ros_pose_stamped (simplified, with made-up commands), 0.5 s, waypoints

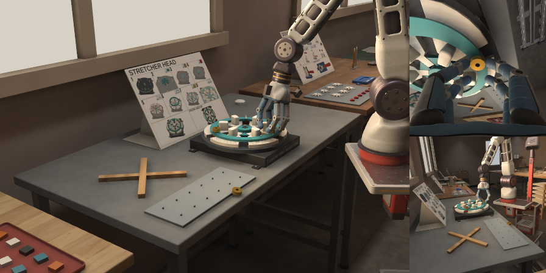R 667 -15 96, 22 12 -97, -51 86 -1, 27, tips 19 -21 146, 18 22 146, -18 22 146, -18 -21 147. Base. Camera 771 1427 584, 7 -94 -34, -100 -7 -2
pose: {position: {x: 0.6673, y: -0.0153, z: 0.0962}, orientation: {x: -0.261, y: 0.957, z: 0.028, w: 0.122}}
gripper: {position: 0.0268}
thumb: {thumb_x: 0.0185, thumb_y: -0.0211, thumb_z: 0.1464}
index: {index_x: 0.0184, index_y: 0.0217, index_z: 0.1465}
middle: {middle_x: -0.0184, middle_y: 0.0216, middle_z: 0.1464}
ring: {ring_x: -0.0184, ring_y: -0.0208, ring_z: 0.1467}
base: {forward: 0.0000, left: 0.0000, turn_left: 0.000}

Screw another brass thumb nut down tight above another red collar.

pose: {position: {x: 0.6671, y: -0.0154, z: 0.0964}, orientation: {x: -0.260, y: 0.958, z: 0.027, w: 0.122}}
gripper: {position: 0.0067}
thumb: {thumb_x: 0.0185, thumb_y: 0.0002, thumb_z: 0.1378}
index: {index_x: 0.0184, index_y: -0.0082, index_z: 0.1330}
middle: {middle_x: -0.0184, middle_y: -0.0080, middle_z: 0.1332}
ring: {ring_x: -0.0184, ring_y: 0.0089, ring_z: 0.1335}
base: {forward: 0.0001, left: 0.0001, turn_left: 0.000}
